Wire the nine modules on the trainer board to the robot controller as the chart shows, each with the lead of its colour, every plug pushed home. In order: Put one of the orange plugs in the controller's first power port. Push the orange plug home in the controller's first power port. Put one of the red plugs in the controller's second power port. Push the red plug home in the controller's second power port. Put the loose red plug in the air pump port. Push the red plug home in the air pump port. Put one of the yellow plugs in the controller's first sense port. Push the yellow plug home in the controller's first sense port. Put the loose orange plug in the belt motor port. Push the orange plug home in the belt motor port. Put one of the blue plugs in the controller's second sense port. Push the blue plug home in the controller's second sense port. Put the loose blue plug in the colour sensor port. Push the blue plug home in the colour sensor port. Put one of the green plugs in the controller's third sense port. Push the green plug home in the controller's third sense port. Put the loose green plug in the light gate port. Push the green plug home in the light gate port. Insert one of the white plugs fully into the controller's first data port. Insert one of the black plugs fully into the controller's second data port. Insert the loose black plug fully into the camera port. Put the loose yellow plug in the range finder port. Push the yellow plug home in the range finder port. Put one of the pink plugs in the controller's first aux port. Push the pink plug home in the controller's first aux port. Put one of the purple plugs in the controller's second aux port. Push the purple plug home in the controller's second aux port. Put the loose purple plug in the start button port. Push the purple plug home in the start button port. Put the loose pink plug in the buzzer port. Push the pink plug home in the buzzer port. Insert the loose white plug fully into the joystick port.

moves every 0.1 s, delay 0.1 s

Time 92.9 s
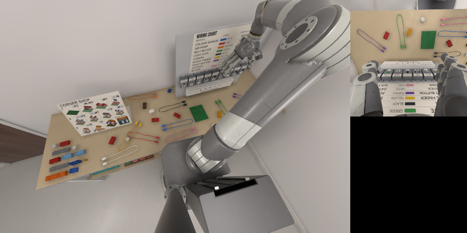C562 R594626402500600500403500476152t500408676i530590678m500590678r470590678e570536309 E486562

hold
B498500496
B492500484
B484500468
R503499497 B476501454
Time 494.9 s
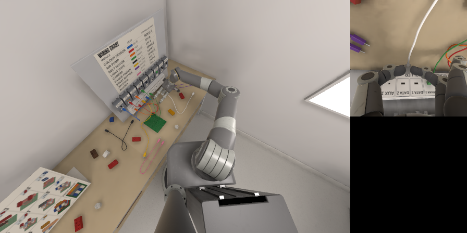C562 R472715429459590516452493413009t500481659i530614666m500514661r470625656e574636354 E496562

R497526502
R500520500
R500514500
R501508500
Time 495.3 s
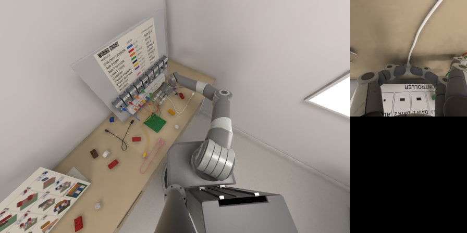C562 R469726430459590515452493412009t500481659i530614666m500514661r470625656e569642354 E496562

R501504500i500506495r500501499
R500504500i500506495
Ri500506495
Ri500506495
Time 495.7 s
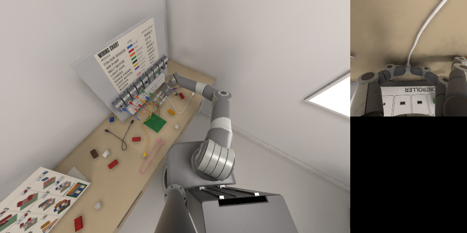C562 R469728431458590515452493412009t500481659i530617664m500514661r470626656e568643354 E496562

Ri500506495
Ri500506495
hold
hold
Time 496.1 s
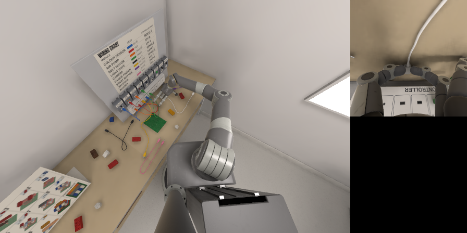C562 R469728431459590516452493412009t500481659i530623659m500514661r470626655e568643354 E496562

hold
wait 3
Rt500500499m500502499r500499501
Rt500491499m500512499
Rt500490499m500514499
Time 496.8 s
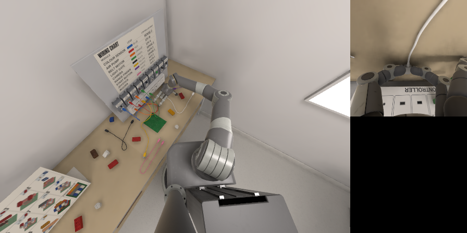C562 R470728431459590516452494412010t500481658i530623658m500515660r470626656e568643354 E496562

Rt500491499m500512500r500499501
Rt500497500m500503501
Rt500501500m500498500
Rm500497500
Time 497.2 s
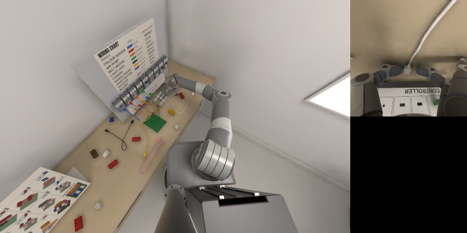C562 R469729431459590516452493412031t500472657i530623658m500527660r470625657e568643354 E496562

R501495499m500498500
R502489498
R505480498e509492499
R506472497e511489499
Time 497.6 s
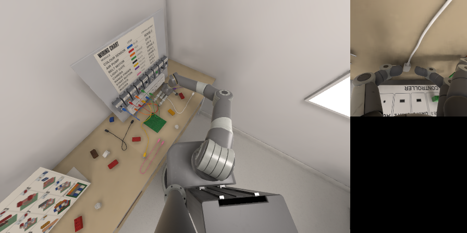C562 R470726430459590516452494412027t500474657i530623658m500524660r470625657e569642354 E496562

R508462496
R508455496500498500500
R508454498500494500500e511475500
R508458499499492500500e506479501
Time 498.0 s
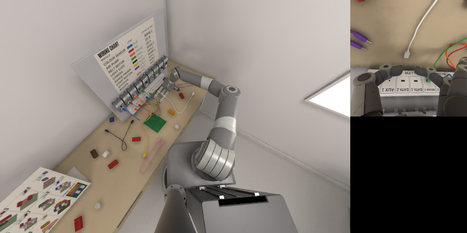C562 R474708429458590516454494411027t500474657i530623658m500524660r470624657e576633354 E496562

R506475501499490500500
R503493502499489500500
R499512503499491500500
R496524503500493500500
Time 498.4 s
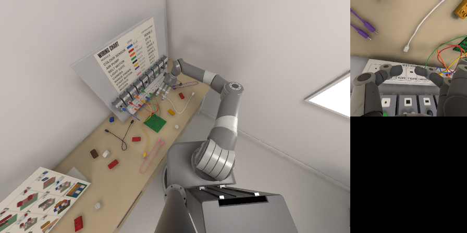C562 R476700429457590509468494406027t500474657i530623658m500524660r470625657e577627354 E496562

R495523502
R497515501500499500500
R498507500e497508500
hold
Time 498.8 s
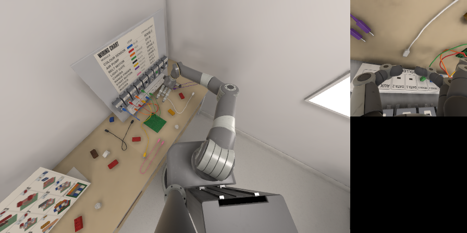C562 R474708429456590506473493404027t500474657i530623658m500524660r470624657e573631355 E496562

hold
hold
R500500500
R500501500
R499504500500501500500
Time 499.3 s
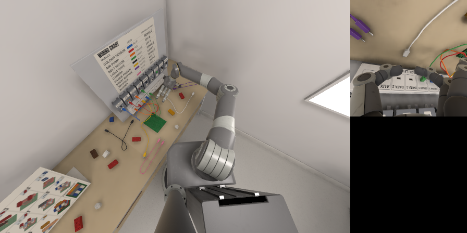C562 R474708430456590507472494404027t500474657i530623658m500524660r470624657e572632355 E496562

R499509500
R497517500500503500500
R495524501500504500500
R494529501500504500500
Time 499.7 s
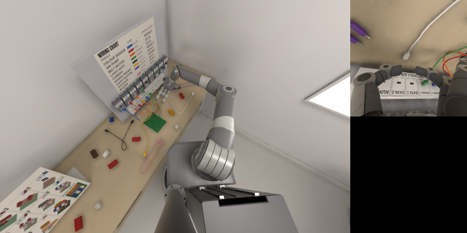C562 R473714430457590508469493405027t500474657i530623658m500524660r470624657e571634355 E496562

R494530502500505500500e492519498
R493527501500504500500e491519498
R493521501501503500500
R495513502
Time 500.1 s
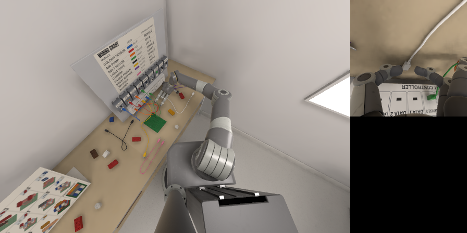C562 R470726430457590510464493407027t500474657i530623658m500524660r470624657e567642355 E496562

R497508501
R498504501
R499503500
Ri500499501
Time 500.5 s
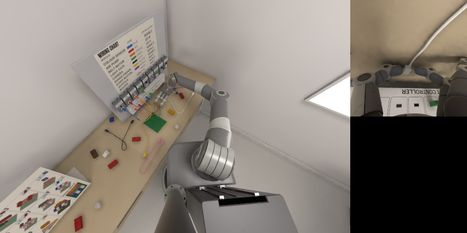C562 R469729431457590511463494407026t500474657i530624658m500524660r470624657e565644355 E496562

Rt500499501
Rt500499502
hold
Rt500502501i500501499m500497500
Rt500504501m500495500
hold
Rt500503501m500495500
Rt500503501m500495500
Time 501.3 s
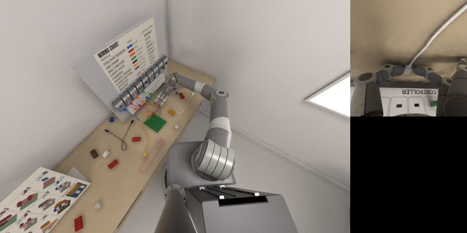C562 R469729431457590511463494407019t500477657i530624657m500520660r470624657e565644355 E496562

Rm500495500
Rt500500499m500497498
Rt500506496i500497502m500487493r500495504
Rt500513492i500494505m500479486r500493506
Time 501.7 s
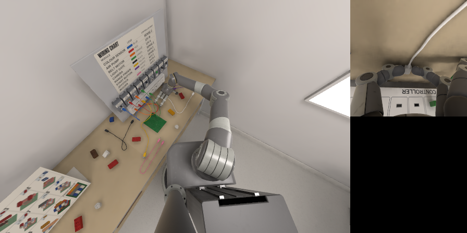C562 R469729431457590511463494407015t500479658i530624657m500517660r470624657e565644355 E496562

Rt500515491i500490508m500477485r500492506
Rt500517491i500489509m500476486r500492506
Ri500489509r500492506
Ri500489508m500475485r500492505
